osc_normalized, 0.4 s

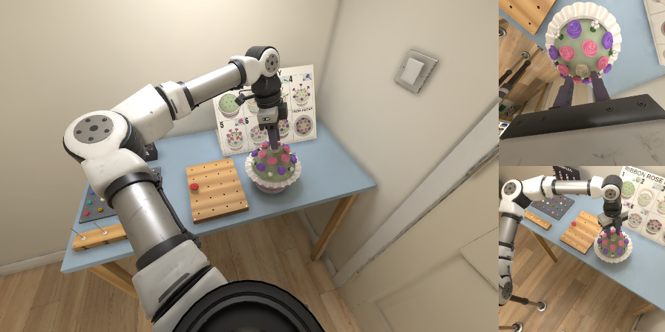R 737 -84 972, -11 -22 -97, 97 -23 -6, 33. Base. Camera 250 -1 1377, 69 -1 -72, -1 -100 0

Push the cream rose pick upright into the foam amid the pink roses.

[0.002, 0.000, 0.415, 0.000, 0.000, 0.000, -0.09, 0.000, 0.000, 0.000]
